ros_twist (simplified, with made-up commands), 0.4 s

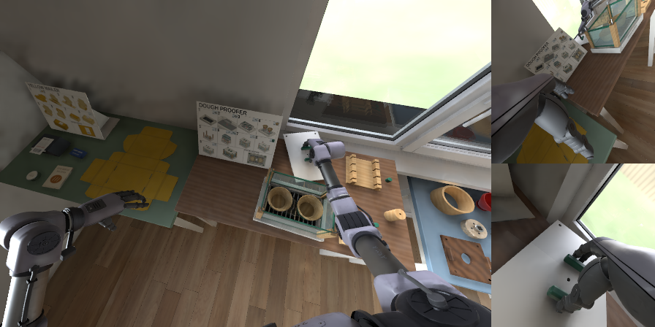R 564 -493 908, 0 0 -100, 98 -20 0, 81, tips 14 -1 125, 25 95 125, 5 96 125, -11 40 62, -27 37 56. L 435 340 1114, 0 0 -100, -50 87 0, 96, tips 15 12 123, 26 -105 124, 5 -106 125, -16 -106 122, -40 -102 103. Base. Head -17 63. Camera 220 -18 1703, 43 -13 -89, -30 -95 0

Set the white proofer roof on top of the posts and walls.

right_twist: {linear: {x: -0.025, y: -0.023, z: 0.251}, angular: {x: 0.00, y: 0.00, z: 0.00}}
right_gripper: {position: 0.067}
right_thumb: {thumb_x: 0.000, thumb_y: 0.000, thumb_z: 0.000}
right_index: {index_x: 0.000, index_y: 0.000, index_z: 0.000}
right_middle: {middle_x: 0.000, middle_y: -0.003, middle_z: 0.000}
right_ring: {ring_x: 0.000, ring_y: 0.003, ring_z: -0.008}
right_little: {little_x: 0.000, little_y: 0.003, little_z: -0.009}
left_twist: {linear: {x: 0.000, y: 0.000, z: 0.000}, angular: {x: 0.00, y: 0.00, z: 0.00}}
left_gripper: {position: 0.096}
left_thumb: {thumb_x: 0.000, thumb_y: 0.000, thumb_z: 0.000}
left_index: {index_x: 0.000, index_y: 0.000, index_z: 0.000}
left_middle: {middle_x: 0.000, middle_y: 0.000, middle_z: 0.000}
left_ring: {ring_x: 0.000, ring_y: 0.000, ring_z: 0.000}
left_little: {little_x: 0.000, little_y: 0.000, little_z: 0.000}
cmd_vel: {linear: {x: 0.000, y: 0.000}, angular: {z: 0.000}}
head: {pan: 0.00, tilt: 0.00}
